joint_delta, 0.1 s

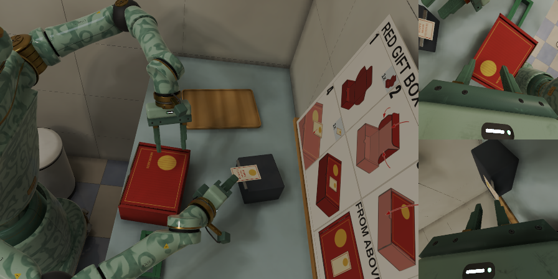R joints 92 26 -78 70 -66 26 49, 747 -7 112, 50 83 -26, -33 -10 -94, 28. L joints 125 33 -95 96 -94 80 -32, 577 58 159, 14 -40 -90, -95 -31 -1, 56. Torso joints 166. Base. Camera 660 -527 919, 2 63 -77, 99 9 9

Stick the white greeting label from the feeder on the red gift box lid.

R449465545446517504410500 B500500500
